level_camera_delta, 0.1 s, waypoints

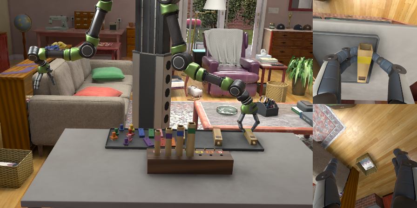R -730 608 2234, 0 100 0, -53 0 -85, 126, tips 0 -75 146, 12 74 147, -12 74 147. L 517 684 1728, 0 98 -18, 100 0 -1, 27, tips 0 22 144, 12 -22 146, -12 -22 146. Base. Camera 722, 1 31 95, 100 -3 0

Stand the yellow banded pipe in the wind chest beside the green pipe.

R500500500 L488458486500488512485t500481493i500516495m500516495 B500500500
